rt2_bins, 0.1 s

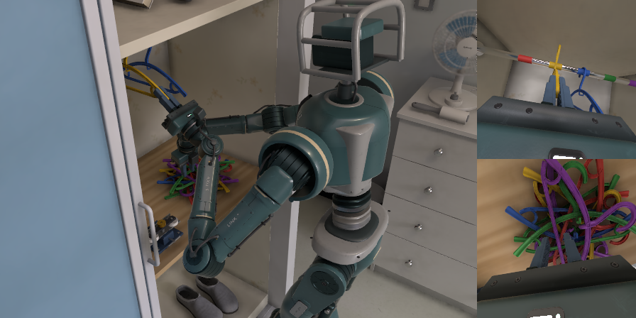R 596 3 81, 19 -17 -97, -18 -97 13, 28. L 473 221 519, 81 0 58, 0 -100 0, 5. Base. Camera -388 1065 1084, 48 -68 -55, -82 -57 -1

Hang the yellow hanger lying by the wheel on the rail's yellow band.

0 128 128 123 128 128 128 189 136 128 122 128 128 128 254 128 128 128
